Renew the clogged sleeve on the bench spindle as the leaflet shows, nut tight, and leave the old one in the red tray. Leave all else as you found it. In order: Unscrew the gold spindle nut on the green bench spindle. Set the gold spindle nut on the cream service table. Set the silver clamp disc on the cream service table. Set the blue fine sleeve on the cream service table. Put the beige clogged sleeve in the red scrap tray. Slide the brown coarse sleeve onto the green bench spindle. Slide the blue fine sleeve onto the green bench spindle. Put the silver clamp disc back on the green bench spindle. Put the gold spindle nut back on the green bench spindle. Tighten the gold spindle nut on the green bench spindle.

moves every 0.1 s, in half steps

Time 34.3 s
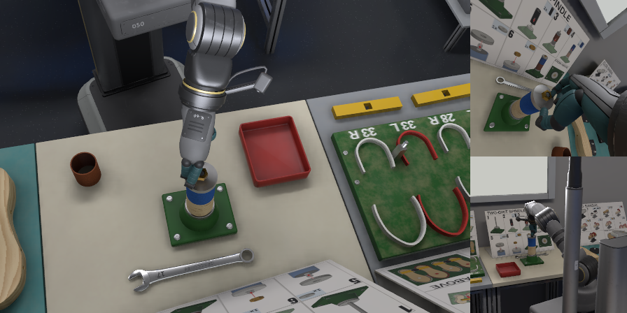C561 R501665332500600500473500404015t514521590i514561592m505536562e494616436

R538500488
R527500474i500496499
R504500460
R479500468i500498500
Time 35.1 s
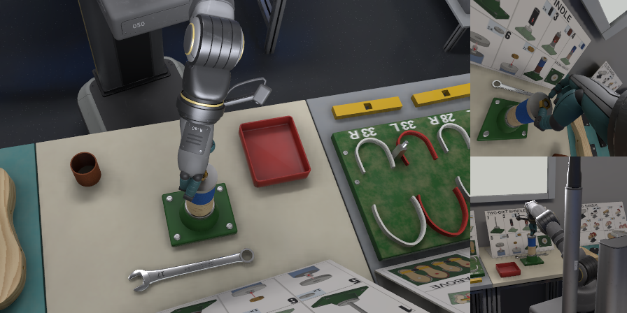C561 R500665328500600500473500404015t515519591i514558592m505536562e492619431

hold
hold
hold
hold
R505498522
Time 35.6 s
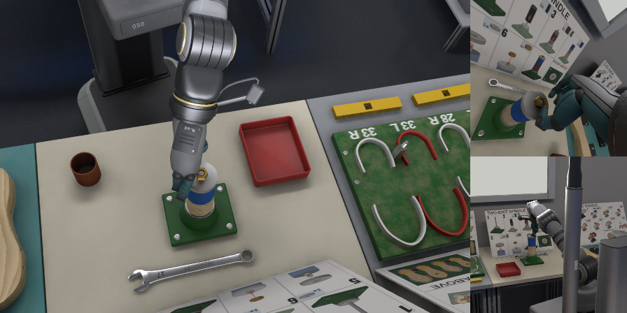C561 R498665328500600500473500404014t514520591i514559592m505536562e492619431

R513498540
R524498534
R531498512500502502500
R535500492
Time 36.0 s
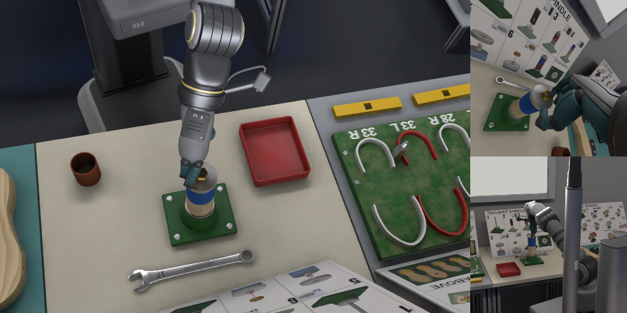C561 R501665332500600500473500404015t514520591i514560592m505536562e494616436

R538500488i500498500
R525500474i501496499
R501500459i501495499
R479500468i500498499
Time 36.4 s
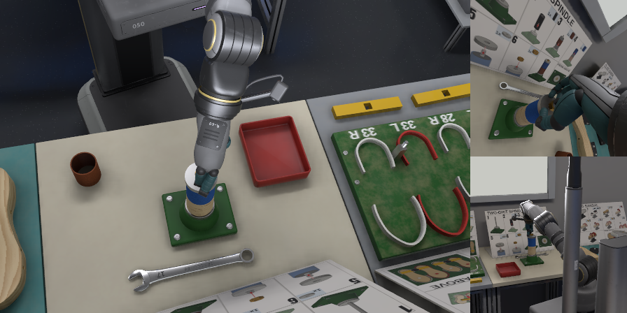C561 R506665328499600500472500404014t514520591i514558591m505536562e494621431

R467500489
R462498506i500501500
R461498510
R475498526
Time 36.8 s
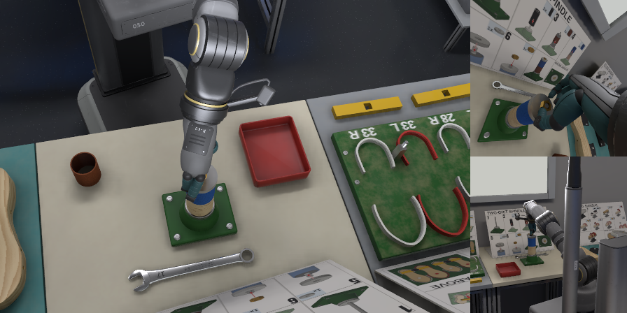C561 R500665328500600500473500404016t516519591i514558591m505536562e492620431

R494500538t498502499
R517500533
R529500512
R536500494
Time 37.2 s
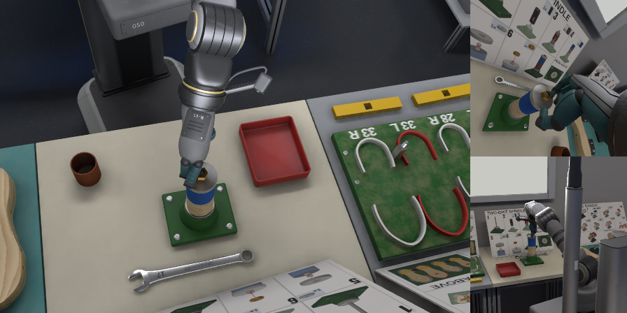C561 R501665332500600500472499404015t514521590i514560592m505536562e494616436

R538500488
R527500474i500496499
R503498458
R479500468i500498500
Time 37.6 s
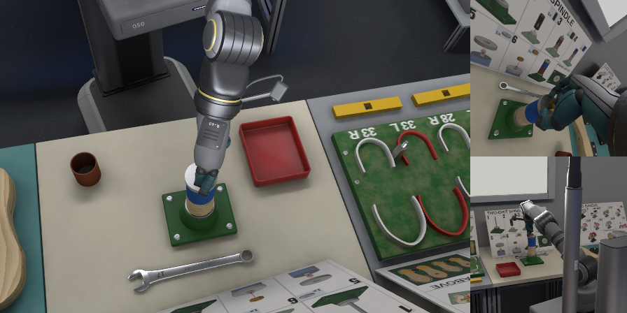C561 R506665328499600500472500404014t514521590i514558591m505536562e494621431

R467500489
R462500506i500501500
R461498510
R473498526
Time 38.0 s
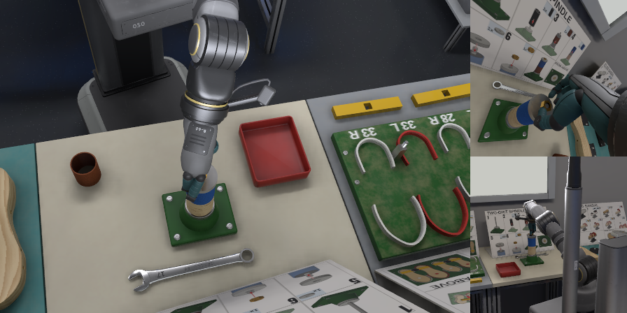C561 R501665328500600500473500404016t516519591i514558591m505536562e492620431

R494498538
R517500533
R529500512
R534500495
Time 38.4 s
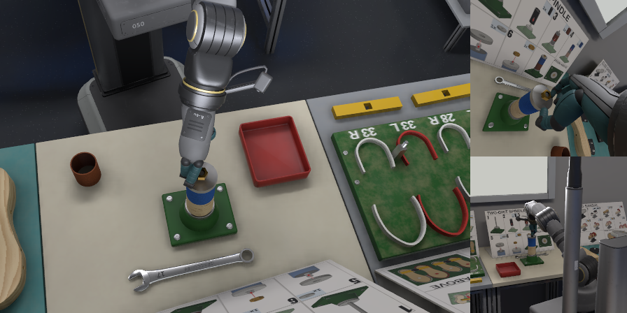C561 R501665332500600500472499404015t514521591i514560592m505536562e494616436

R538500488i500498500
R527500472
R503500458i501495499
R479500468i500498499
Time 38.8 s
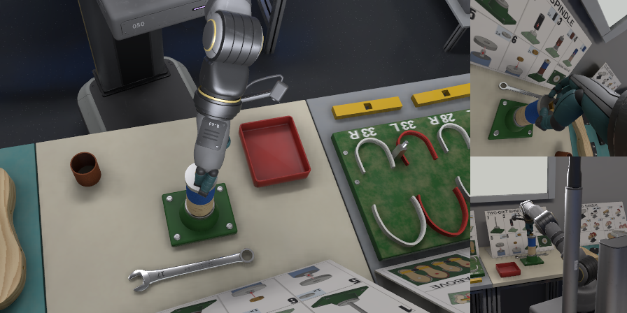C561 R506665328499600500472500404014t514521590i514558592m505536562e494621431

R467500489
R462498506i500501500
R462498512
R473498526e505470532
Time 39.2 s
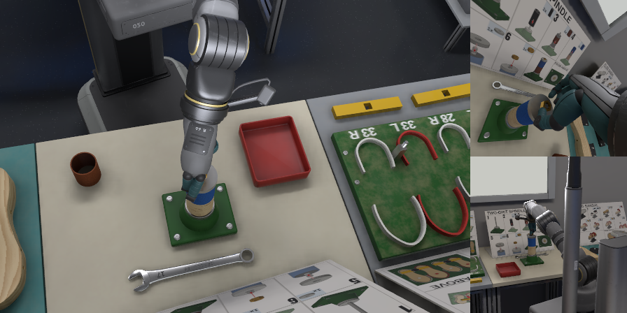C561 R500665328500600500472500404016t516519591i514558591m505536562e492620431

R494500538e513468542
R519500531e517482531
R529498512e514502507
R536500494
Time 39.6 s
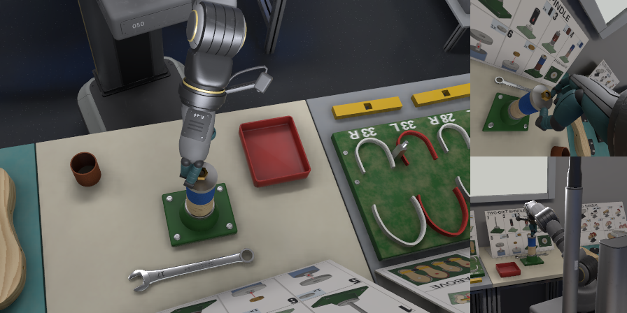C561 R501665332500600500472500404015t514521591i514560592m505536562e494616436

R538500488i500498500
R525500474
R502500461i500495499
R479500468i500498499
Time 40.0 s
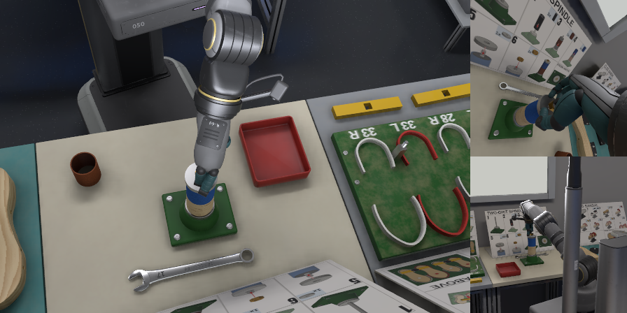C561 R506665328499600500472500404014t514521590i514558592m505536562e494621431

R467500489
R462498506i500501500
R461498508
R468498503
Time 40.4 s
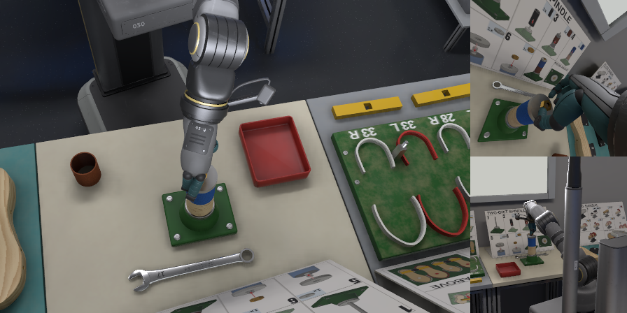C561 R500665328500600500472500404015t516519591i514558591m505536562e493620431

R481500498
R493500497
hold
hold
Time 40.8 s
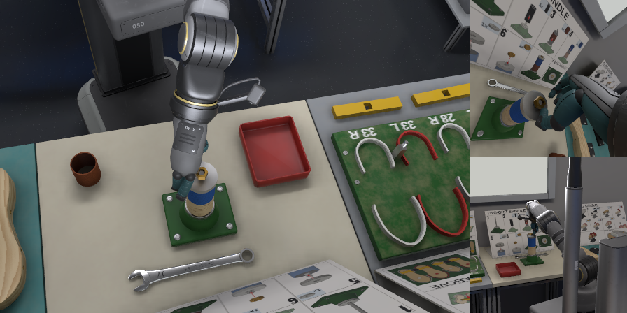C561 R498665327500600500472500404014t514521591i514558591m505536562e492619431

R505498523
R513498540500498498500
R524498536
R529498512
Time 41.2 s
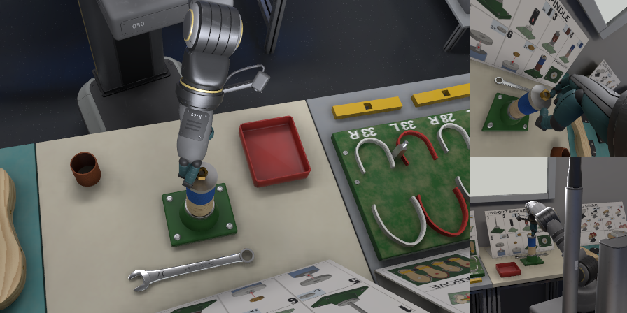C561 R500664333501600499473499404014t514521591i514559592m505536562e493615436

R536500494
R538502488
R527500474i500496499
R501500459i501495499
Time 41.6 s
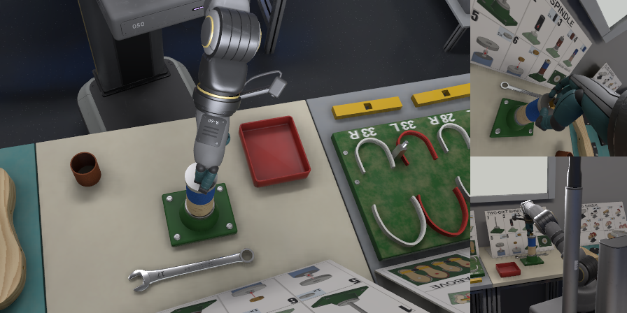C561 R506665330500600500473500404014t514521590i514559592m505536562e495619434

R478500466
R467500489i500499500
R464498506500500500500i500501500
R462498512
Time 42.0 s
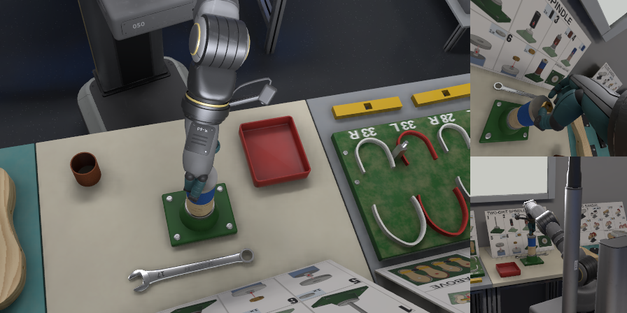C561 R502665327500600500473500404015t516519591i514558591m505536562e492620430

R473498526
R492498539
R517500533
R531500512
